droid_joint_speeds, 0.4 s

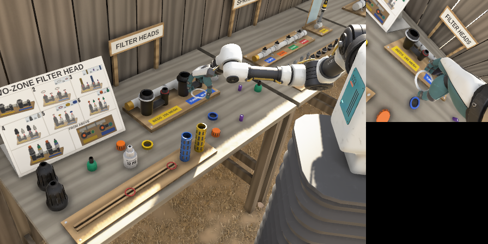R joints -7 43 104 19 -66 44, 419 -478 134, -1 1 -100, 87 -50 -1, 62, tips 15 9 124, 24 85 125, 6 85 125, -10 41 62, -21 40 56. Torso joints 460. Base. Camera 416 720 987, 4 -76 -65, -99 -10 6

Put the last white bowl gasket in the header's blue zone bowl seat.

[0.07, 0.07, -0.11, 0.11, 0.05, -0.06, 0.51, 0.000, 0.000, 0.000, 0.000, 0.000, 0.000, 0.000, 0.000, 0.000, 0.000, 0.000, 0.000, 0.000, 0.000, 0.000, 0.000, -0.001, -0.001, 0.000]
